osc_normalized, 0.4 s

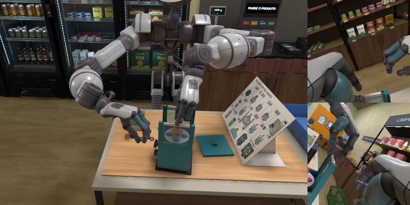R 957 -146 239, 28 48 -83, 42 72 56, 20, tips 22 38 153, 34 78 154, 9 79 154. L 899 -7 284, 4 -25 -97, -100 -7 -3, 3, tips 21 -41 153, 24 -75 155, 9 -55 93. Base. Camera 1608 -92 764, -87 -1 -50, -2 100 1

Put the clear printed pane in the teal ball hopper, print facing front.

[0.000, 0.000, 0.000, 0.000, 0.000, 0.000, 0.66, 0.000, 0.000, 0.000, 0.000, 0.000, 0.000, 0.000, 0.000, 0.000, -0.043, -0.064, 0.062, 0.000, 0.000, 0.007, 0.90, 0.003, 0.007, 0.003, 0.001, -0.016, 0.000, 0.000, 0.000, 0.000, 0.000, 0.000, 0.000]
